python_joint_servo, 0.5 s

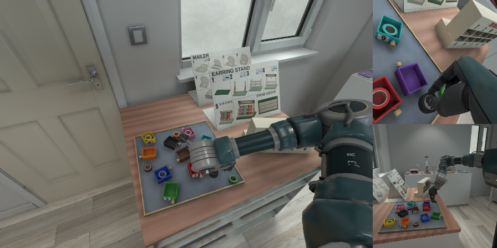R joints 87 61 -113 130 -131 102 -37, 403 -273 885, 1 -1 -100, 34 -94 1, 0, tips 15 38 124, 16 53 126, 7 44 65, -10 41 57, -22 41 52. Torso joints 703. Base. Head -23 42. Camera 128 -37 1431, 68 -28 -67, -39 -92 0
arm.servo_j([1.516, 1.072, -1.965, 2.266, -2.286, 1.781, -0.646])
arm.gripper.move(0.000)
arm.move_thumb(0.015, 0.038, 0.124)
arm.move_index(0.016, 0.053, 0.126)
arm.move_middle(0.007, 0.044, 0.065)
arm.move_ring(-0.010, 0.041, 0.057)
arm.move_little(-0.022, 0.041, 0.052)
torso.move(0.703)
base.move(0.000, 0.000, 0.000)
head.move(-0.395, 0.738)

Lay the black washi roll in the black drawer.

arm.servo_j([1.581, 0.632, -1.979, 1.736, -1.981, 1.873, -0.466])
arm.move_thumb(0.016, 0.048, 0.120)
arm.move_index(0.018, 0.042, 0.122)
arm.move_middle(0.007, 0.045, 0.063)
arm.move_ring(-0.011, 0.042, 0.056)
arm.move_little(-0.022, 0.042, 0.051)
